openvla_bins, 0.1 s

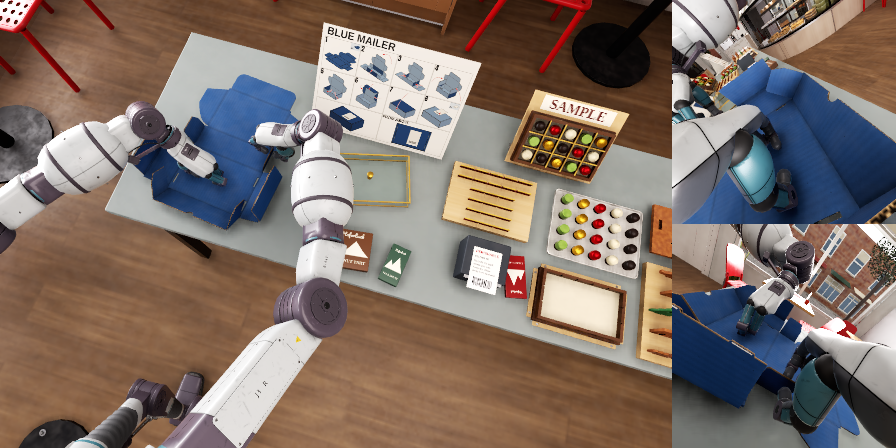R -191 -208 1198, -19 22 96, -91 -42 -8, 4, tips 24 39 133, 27 73 135, 9 54 92. L -382 -135 1220, -2 29 96, -93 -36 9, 22, tips 24 -29 131, 25 -88 132, 9 -54 90. Base. Camera 1936, 2 -29 -96

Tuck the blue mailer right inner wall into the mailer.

128 128 128 128 128 128 0 128 129 128 128 127 128 128 128 128 128 128 128 128 128 128 53 128 128 128 128 128 128 128 128 128 128 128 128
